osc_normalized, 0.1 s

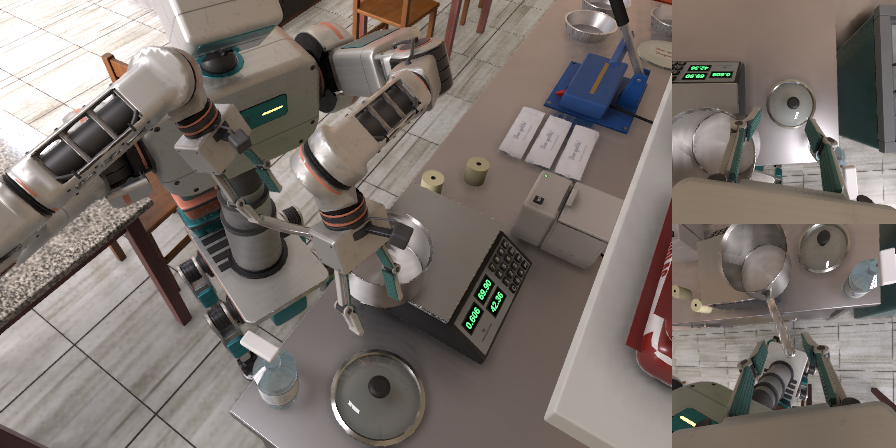R 362 -83 1179, 23 30 -92, 47 -87 -17, 60. L 631 -38 1137, 37 6 -93, 13 -99 -1, 76. Camera 879 -290 1777, -51 36 -78, 58 81 0

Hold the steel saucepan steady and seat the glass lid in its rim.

[0.009, 0.014, -0.044, 0.024, -0.021, 0.047, 0.17, 0.068, -0.037, -0.130, -0.006, -0.031, 0.011, -0.05]
